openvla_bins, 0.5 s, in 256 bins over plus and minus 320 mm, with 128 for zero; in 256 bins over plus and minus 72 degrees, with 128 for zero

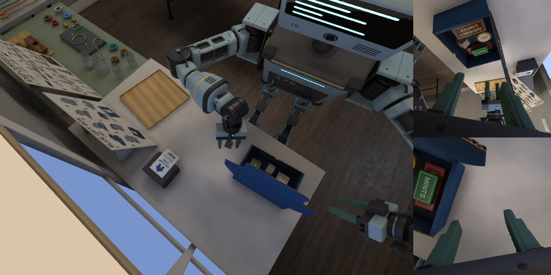R 90 31 809, 0 57 82, -100 2 -2, 60. L 402 206 597, -53 -10 84, -82 34 -47, 50. Base. Camera 915, -1 -40 -92

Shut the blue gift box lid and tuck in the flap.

107 130 116 100 88 90 140 109 126 122 172 108 100 116 128 128 128
